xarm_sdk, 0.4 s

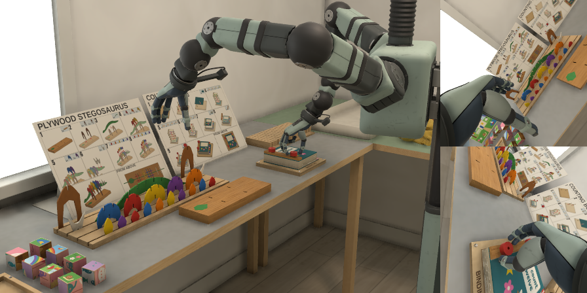R 406 -283 75, -1 0 -100, 91 42 -1, 34, tips 13 16 104, 20 62 105, 5 62 105, -8 33 55. L 530 372 325, 0 0 -100, -91 41 1, 81, tips 13 10 103, 18 -89 104, 3 -89 105, -11 -90 102. Base. Camera -111 1612 694, 37 -88 -30, -92 -39 0
right.set_servo_cartesian([406.2, -283.4, 74.6, -179.4, -0.4, 114.6])
right.set_gripper_position(355)
right.move_thumb(12.8, 16.0, 103.9)
right.move_index(20.0, 62.3, 105.4)
right.move_middle(5.4, 62.3, 104.8)
right.move_ring(-8.2, 33.4, 54.9)
left.set_servo_cartesian([529.9, 371.5, 325.4, 179.7, 0.2, -114.1])
left.set_gripper_position(850)
left.move_thumb(12.6, 10.3, 103.3)
left.move_index(17.7, -89.0, 104.3)
left.move_middle(3.4, -89.5, 105.3)
left.move_ring(-10.6, -90.1, 102.1)
base.move(0.0, 0.0, 0.0)

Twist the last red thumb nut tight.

right.set_servo_cartesian([405.3, -281.8, 73.8, -180.1, -0.5, 166.2])
right.set_gripper_position(360)
right.move_thumb(13.0, 16.1, 104.0)
right.move_index(20.0, 62.5, 105.3)
right.move_middle(5.4, 62.4, 104.8)
right.move_ring(-8.2, 33.3, 54.4)
left.set_servo_cartesian([530.3, 371.4, 325.2, 179.6, 0.2, -114.1])
base.move(0.0, 0.1, 0.0)
